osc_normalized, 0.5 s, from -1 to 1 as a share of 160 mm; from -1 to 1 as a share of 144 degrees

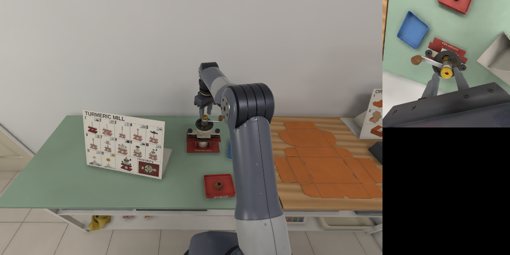R 645 158 244, 1 0 -100, -72 69 -1, 38. Base. Camera 23 163 781, 70 7 -71, 11 -99 0

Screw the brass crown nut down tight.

[-0.371, -0.104, 0.336, -0.005, 0.006, 0.285, -0.46, 0.000, 0.000, 0.000]
